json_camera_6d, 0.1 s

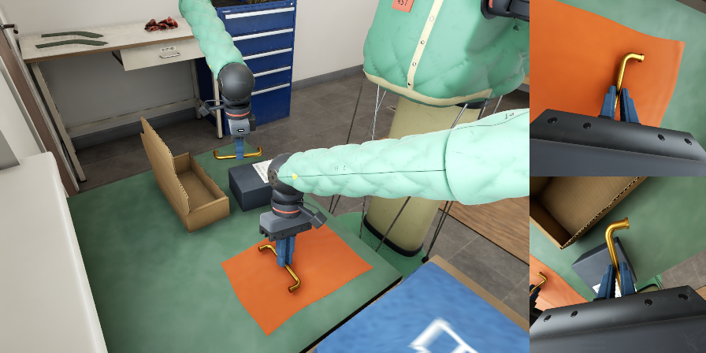R -71 -64 896, -1 79 61, -18 -61 78, 10. L 46 191 733, -2 94 33, -85 16 -51, 10. Base. Camera 1374, 1 -79 -61
{"right": {"position": [-0.071, -0.064, 0.896], "rotation": [-0.984, 0.100, -0.148, -0.178, -0.606, 0.775], "gripper": 0.010}, "left": {"position": [0.046, 0.191, 0.733], "rotation": [0.531, 0.291, -0.796, -0.847, 0.163, -0.506], "gripper": 0.010}, "base": [0.000, 0.000, 0.000]}

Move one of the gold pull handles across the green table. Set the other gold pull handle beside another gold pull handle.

{"right": {"position": [-0.056, -0.033, 0.852], "rotation": [-1.000, -0.021, 0.011, 0.021, -0.608, 0.794], "gripper": 0.000}, "left": {"position": [0.046, 0.194, 0.736], "rotation": [0.530, 0.291, -0.797, -0.848, 0.161, -0.505], "gripper": 0.024}, "base": [0.000, 0.000, 0.000]}
